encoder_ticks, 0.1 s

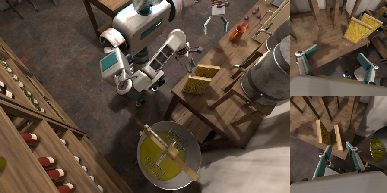R joints 108 30 -71 117 -131 107 20, 532 -44 711, 46 31 -84, 56 -83 1, 58. L joints 6 75 34 137 -112 95 -19, 459 357 672, 58 -41 -70, -58 -82 0, 144. Torso joints 231. Camera 665 -613 1446, -27 29 -92, 72 69 0
3280,2385,1245,3374,563,3268,2272,58,2115,2900,2438,3606,777,3129,1834,144,231

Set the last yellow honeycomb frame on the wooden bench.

3297,2394,1256,3381,581,3284,2266,58,2116,2902,2438,3606,777,3129,1835,144,231
